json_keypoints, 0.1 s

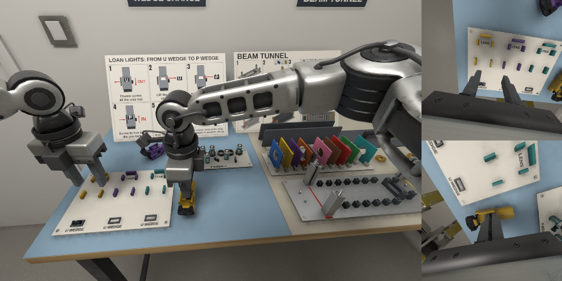R 406 19 42, -5 0 -100, 99 -13 -5, 4. L 431 236 79, 0 0 -100, -12 -99 0, 46. Base. Camera 126 -10 397, 80 -9 -59, -11 -99 0
{"right": {"points": [412.6, 18.5, 161.4, 394.4, 20.5, 42.2, 418.0, 17.4, 40.9]}, "left": {"points": [430.5, 236.3, 198.7, 426.9, 203.6, 78.8, 434.9, 268.6, 78.7]}, "base": [0.0, 0.0, 0.000]}

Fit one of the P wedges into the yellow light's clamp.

{"right": {"points": [412.6, 18.5, 161.4, 387.0, 21.5, 42.6, 425.4, 16.4, 40.5]}, "left": {"points": [430.9, 236.4, 198.5, 427.2, 203.6, 78.6, 435.2, 268.7, 78.4]}}
